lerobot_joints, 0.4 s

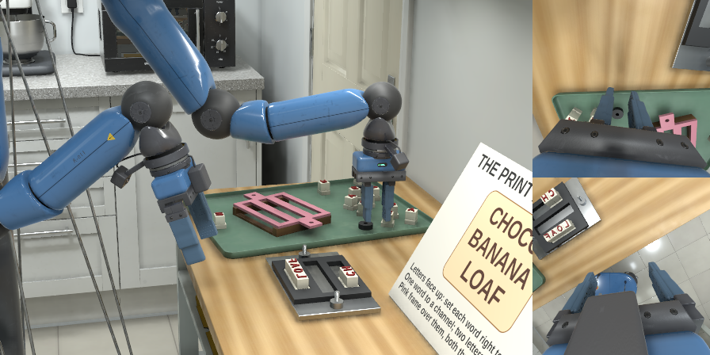R joints -10 -8 138 0 -110 0, 404 -158 149, 34 6 -94, 17 -99 0, 94. L joints 7 29 74 1 -103 107, 602 280 61, 0 -1 -100, -91 -41 0, 28. Torso joints 742. Base. Camera 866 -1338 661, -28 91 -31, 96 29 0
{"right_j1.pos": -10.2, "right_j2.pos": -7.9, "right_j3.pos": 138.1, "right_j4.pos": -0.2, "right_j5.pos": -110.2, "right_j6.pos": 0.1, "right_grip.pos": 100, "left_j1.pos": 7.3, "left_j2.pos": 29.0, "left_j3.pos": 74.4, "left_j4.pos": 0.5, "left_j5.pos": -103.4, "left_j6.pos": 106.9, "left_grip.pos": 30, "t1.pos": 742.5, "forward.pos": 0.0, "left.pos": 0.0, "turn_left.pos": 0.0}

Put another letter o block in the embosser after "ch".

{"right_j1.pos": -10.2, "right_j2.pos": -7.9, "right_j3.pos": 138.1, "right_j4.pos": -0.2, "right_j5.pos": -110.2, "right_j6.pos": 0.1, "right_grip.pos": 100, "left_j1.pos": 18.5, "left_j2.pos": 34.8, "left_j3.pos": 64.6, "left_j4.pos": -0.2, "left_j5.pos": -99.4, "left_j6.pos": 93.0, "left_grip.pos": 30, "t1.pos": 742.4, "forward.pos": -0.1, "left.pos": -0.1, "turn_left.pos": 0.0}
